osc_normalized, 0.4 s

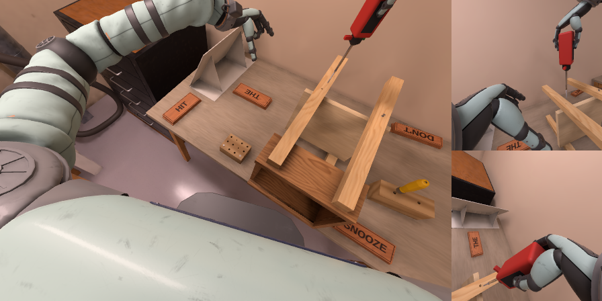R 602 -181 1282, 0 4 -100, 99 16 1, 37, tips 9 16 104, 18 64 105, 3 66 105. L 549 47 1188, -6 -61 -79, -95 29 -15, 60, tips 13 10 103, 13 -88 104, 5 -36 62. Base. Head 15 62. Camera 67 17 1488, 43 13 -89, 27 -96 -1

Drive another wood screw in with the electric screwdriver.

[0.000, -0.001, -0.032, 0.003, 0.003, 0.001, 0.47, 0.000, 0.000, 0.000, 0.000, 0.000, 0.000, 0.000, 0.000, 0.000, 0.000, 0.000, 0.000, 0.000, 0.000, 0.000, -0.49, 0.000, 0.000, 0.000, 0.000, 0.000, 0.000, 0.000, 0.000, 0.000, 0.000, 0.000, 0.000, 0.000, 0.000]
